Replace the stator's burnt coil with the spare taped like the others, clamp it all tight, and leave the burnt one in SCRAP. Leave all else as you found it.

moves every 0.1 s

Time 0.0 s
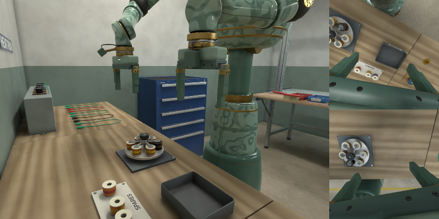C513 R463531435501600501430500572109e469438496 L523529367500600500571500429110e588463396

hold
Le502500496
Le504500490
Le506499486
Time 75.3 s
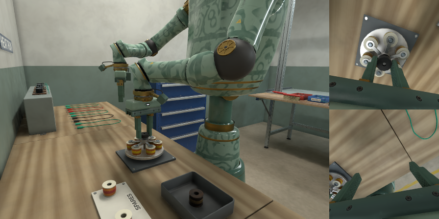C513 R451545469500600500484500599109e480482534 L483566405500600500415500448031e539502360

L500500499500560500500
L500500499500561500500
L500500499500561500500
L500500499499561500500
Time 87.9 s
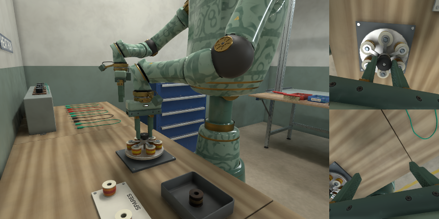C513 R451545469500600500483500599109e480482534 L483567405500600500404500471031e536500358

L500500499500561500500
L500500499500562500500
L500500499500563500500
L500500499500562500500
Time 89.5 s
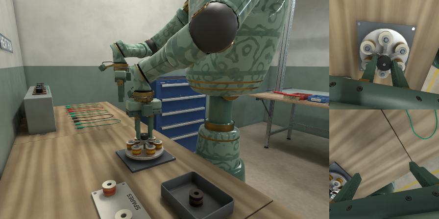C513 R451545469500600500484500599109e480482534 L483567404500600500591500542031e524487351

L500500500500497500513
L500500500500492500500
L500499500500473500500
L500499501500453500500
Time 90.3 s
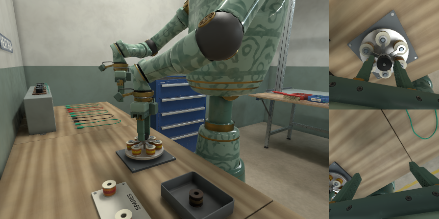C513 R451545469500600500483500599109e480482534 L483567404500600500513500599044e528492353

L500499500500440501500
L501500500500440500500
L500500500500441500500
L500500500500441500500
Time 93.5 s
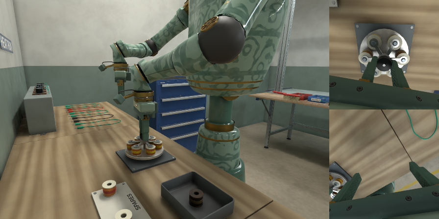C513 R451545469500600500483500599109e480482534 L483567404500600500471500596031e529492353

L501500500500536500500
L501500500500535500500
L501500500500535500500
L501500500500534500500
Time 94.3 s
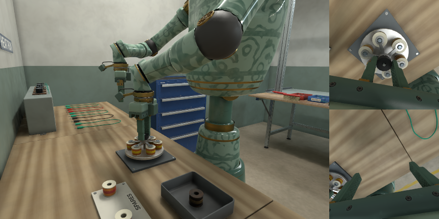C513 R451545469500600500483500599109e480482534 L483567404500600500538500593032e527491352

hold
hold
L499499500
hold
hold
L499499500500501500518
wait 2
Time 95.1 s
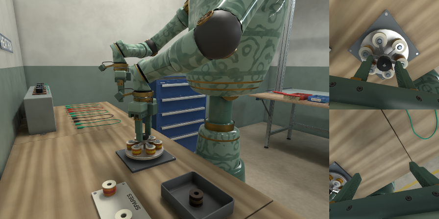C513 R451545469500600500484500599109e480482534 L483567404500600500538500592050e527490352

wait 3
L501495500
L501489500
L502481497500497500505
L506474492500492500500
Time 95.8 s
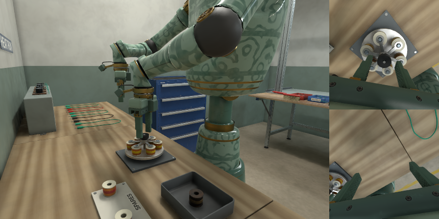C513 R451545469500600500483500599109e480482534 L483563404500600500537500593055e527489350

L514473482500484500513
L522479469500473500500
L529485460500465500514
L532487456500461500500
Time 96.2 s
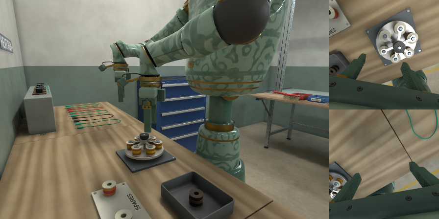C513 R451546469500600500483500599109e480482534 L491554393499600500503500600082e535484338

L533487456500461499514
L532487456500461499500
L530488458500463499510
L527489462500467500500
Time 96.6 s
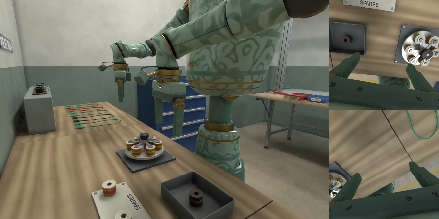C513 R451545469500600500483500599109e480482534 L504548375500600500450500586106e552475324

L522491470500473500504
L516493479500481499500
L509496488500489499500
hold
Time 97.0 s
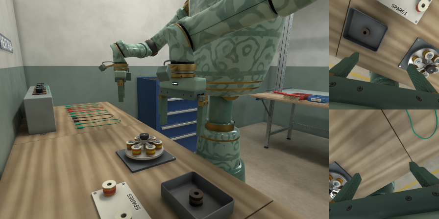C513 R451545469500600500484500599109e480482534 L511545365500600500426500568110e562467319

L501500499
hold
hold
hold
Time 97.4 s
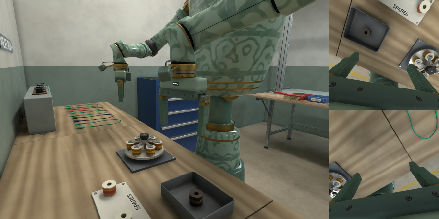C513 R451545469500600500483500599109e480482534 L512545365500600500426500567110e562467319

hold
hold
hold
hold
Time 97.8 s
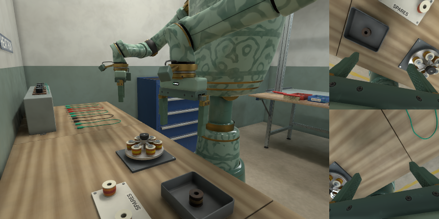C513 R451545469500600500483500599109e480482534 L512545365500600500426500567110e562467319

done
